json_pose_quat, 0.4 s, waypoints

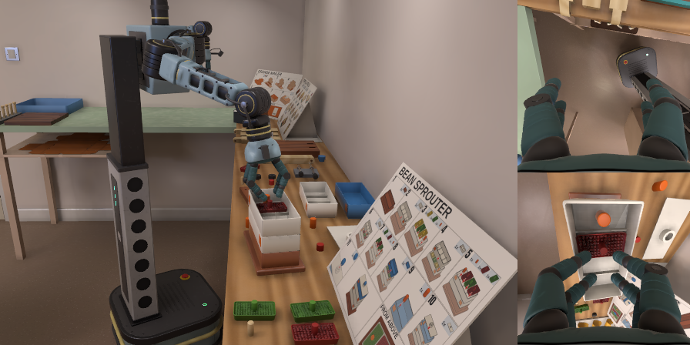R 63 -765 157, 11 -19 -97, 94 -30 17, 28, tips 19 -24 131, 19 20 131, -19 18 131, -19 -18 131. L 342 308 302, 0 0 -100, -34 -94 -1, 112, tips 19 66 131, 19 -66 131, -19 -66 131, -19 66 131. Base. Camera -443 -1601 543, 47 82 -32, 87 -49 1
{"right": {"position": [0.063, -0.765, 0.157], "rotation": [0.112, 0.805, 0.582, -0.012], "gripper": 0.028, "thumb": [0.019, -0.024, 0.131], "index": [0.019, 0.020, 0.131], "middle": [-0.019, 0.018, 0.131], "ring": [-0.019, -0.018, 0.131]}, "left": {"position": [0.342, 0.308, 0.302], "rotation": [0.002, -0.985, 0.173, -0.001], "gripper": 0.112, "thumb": [0.019, 0.066, 0.131], "index": [0.019, -0.066, 0.131], "middle": [-0.019, -0.066, 0.131], "ring": [-0.019, 0.066, 0.131]}, "base": [0.000, 0.000, 0.000]}

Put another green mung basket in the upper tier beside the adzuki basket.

{"right": {"position": [0.038, -0.713, 0.178], "rotation": [0.001, 0.857, 0.516, -0.001], "gripper": 0.023, "thumb": [0.019, -0.019, 0.131], "index": [0.019, 0.019, 0.131], "ring": [-0.019, -0.019, 0.131]}}
